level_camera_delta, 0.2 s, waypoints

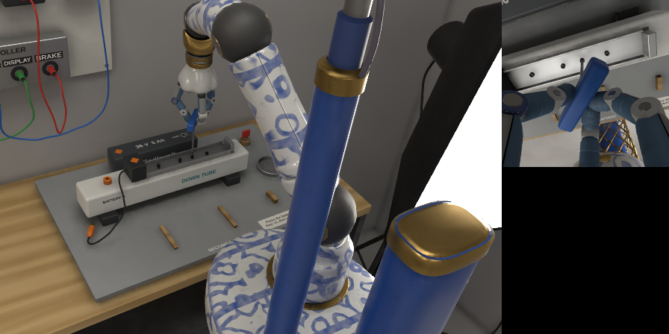R -45 751 1142, 1 100 1, 97 -1 -23, 9, tips 0 -18 145, 6 8 142, -4 8 141. Base. Camera 1797, 7 61 79, 99 -11 0

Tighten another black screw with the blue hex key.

R500494500500496500527t500536474i469477463m530477465 B500500500
